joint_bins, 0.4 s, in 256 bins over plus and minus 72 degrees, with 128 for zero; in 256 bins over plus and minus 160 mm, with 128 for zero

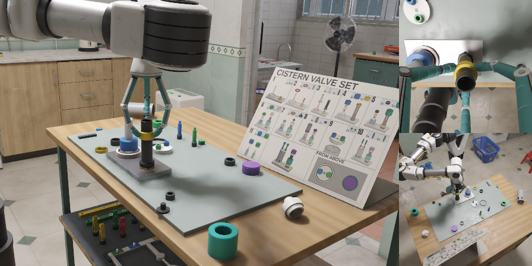R joints 78 69 -76 126 -94 94 3, 369 -244 927, 0 0 -100, -60 -80 0, 36, tips 0 -24 198, 20 12 199, -21 13 199. Torso joints 344. Base. Camera -204 -1025 1240, 66 68 -31, 72 -69 3

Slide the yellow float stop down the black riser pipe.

121 127 124 126 120 121 127 30 128 128 128 128 128 128 128 128 128 128 128 128 128
